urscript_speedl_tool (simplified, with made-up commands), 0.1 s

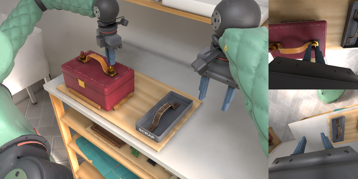R 193 396 451, 0 100 0, -77 0 64, 50. L -98 511 823, 0 100 1, 56 0 -83, 14. Camera 708, -1 63 78, 100 1 0

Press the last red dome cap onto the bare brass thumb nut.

right: speedl(in_tool([-0.001, 0.002, -0.001, 0.00, 0.00, 0.00]), a=5)
right: rq_move(138)
left: speedl(in_tool([-0.010, 0.002, 0.000, 0.00, 0.00, 0.00]), a=5)
left: rq_move(255)
